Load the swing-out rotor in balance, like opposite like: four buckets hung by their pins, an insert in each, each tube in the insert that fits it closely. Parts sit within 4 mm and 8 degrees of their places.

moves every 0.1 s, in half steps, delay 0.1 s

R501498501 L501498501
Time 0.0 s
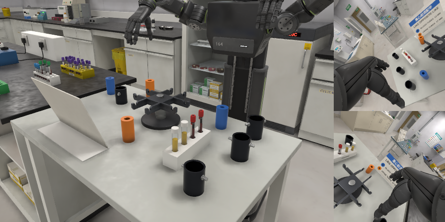C524 R477537494500600500444500417081t513490603i518589604m503590605r489590602l476588586e468493587 L574522462500600500556500583081t513510603i518411604m503410605r489410602l476412586e663474494

hold
Li501500500r500509501l500502501
Lm501500500r500536496l502520506
Li502500500m502500500r502554473l505545497
Lr502544457l506551473
Lr502520462l504532460
Ll501510469
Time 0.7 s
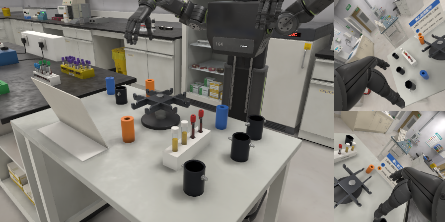C524 R477537494500600500444500417081t513490603i518589604m503590605r489590602l476588586e468493587 L574521461500600500556500583081t513510603i520411604m505410605r491467569l482465573e663474494

Ll500500488
Lr500499496l500500496
hold
Ri501500500r500491501l500498501
Rm501500500r500464495l502480506
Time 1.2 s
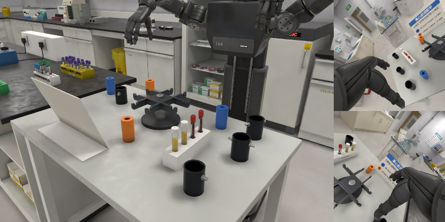C524 R477537494500600500444500417081t513490603i518589604m503590605r489590602l476588586e468493587 L574521461500600500556500583081t513511603i520411604m505410605r491466556l482468551e663474494

Ri502500500m502500500r502446473l505455497
Rr502457456l506449473
Rl503468461
Rr501497482l501490471
Rl500500486
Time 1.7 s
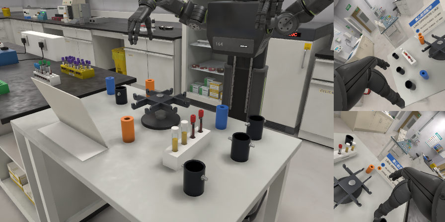C524 R477537494500600500444500417081t513490603i520589604m505590605r491533561l482532558e468493587 L574521461500600500556500583081t513511603i520411604m505410605r491466556l482468550e663474494

Rr500501496
Rr500501496 B501504496
B505515485
B511529471
B516542460
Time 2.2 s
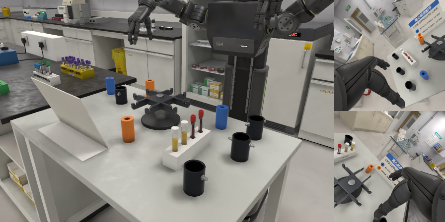C524 R476537495501600500442500419081t513489603i520589604m505590605r492534556l482532551e473493587 L573521460501600500558500581081t513511603i520411604m505410605r491466556l482468550e663474486

B519550452
B521554448
B521553448
B518547454
B513536464
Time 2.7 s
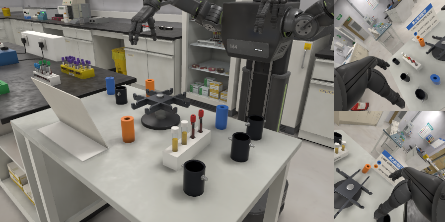C524 R479537491500600500428500430081t513489603i520589604m505590605r492534555l482532551e491493584 L568522439500600500572500570081t513511603i520411604m505410605r491466556l482468550e660474451

B508522478
hold
hold
L499498509
hold
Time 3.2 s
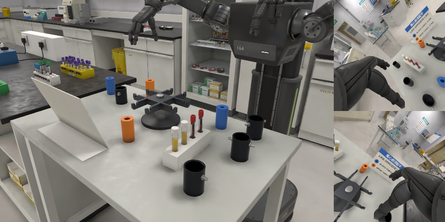C524 R479537491500600500425500434081t513489603i520589604m505590605r492534555l482532551e495493583 L565521435500600500575500566081t513511603i520411604m505410605r491466556l482468550e659473444

hold
hold
hold
hold
hold
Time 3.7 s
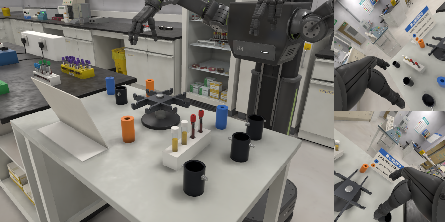C524 R479537491500600500425500434081t513489603i520589604m505590605r492534555l482532551e495493583 L565522434500600500575500566081t513511603i520411604m505410605r491466556l482468550e659474444

L503498499
L508496491499498502500
L517494480500492504500e515506503
L529490466498488506500e529508507
L543486452499482509500e543514511
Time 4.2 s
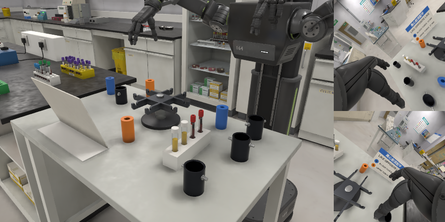C524 R479537491500600500425500434081t513489603i520589604m505590605r492534555l482532551e495493583 L566521433499600500574501567081t513511603i520411604m505410605r491466556l482468550e661475444

L558484440500478512500e555522514
L570484428501474513500e564532515
L582488420502472515500e573542516
L592496416505470518500e577554514
L596508417509470520500e581568511
